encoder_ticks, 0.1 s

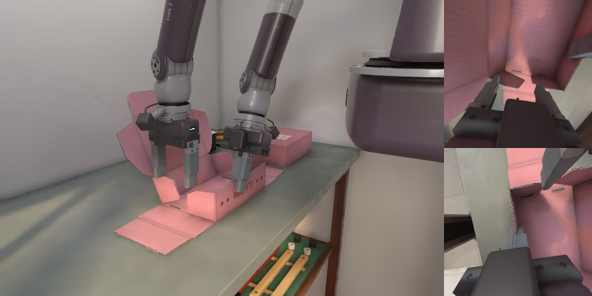R joints -17 24 73 66 59 23 -129, 379 -14 48, 0 35 -94, 100 0 0, 3. L joints -16 46 30 77 -1 25 -74, 481 70 77, 3 0 -100, -100 2 -3, 76. Torso joints 837. Base. Camera 43 534 318, 54 -79 -28, -83 -56 -1
1855,2318,2873,2795,2724,2307,576,3,1867,2574,2385,2924,2032,2337,1206,76,837,0,0,2048

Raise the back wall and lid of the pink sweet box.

1852,2332,2871,2785,2725,2302,578,1,1865,2571,2405,2946,2053,2321,1183,72,835,0,0,2048
